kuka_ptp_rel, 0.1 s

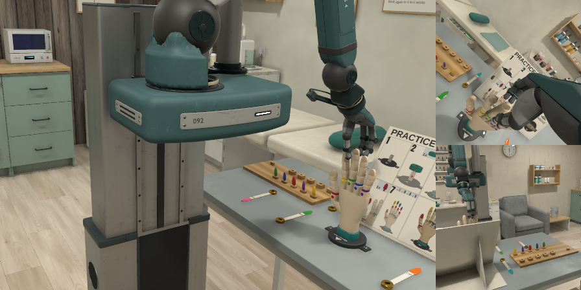R joints -89 42 122 -21 -2, 57 504 242, 2 0 -100, -1 100 0, 35, tips 15 22 125, 21 72 125, 4 71 125. Torso joints 870. Base. Camera 732 -377 587, -79 53 -31, 55 84 5

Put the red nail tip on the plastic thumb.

PTP_REL {A1 0.00, A2 -0.97, A3 0.30, A4 0.66, A5 0.00}
GRIP(35.0)
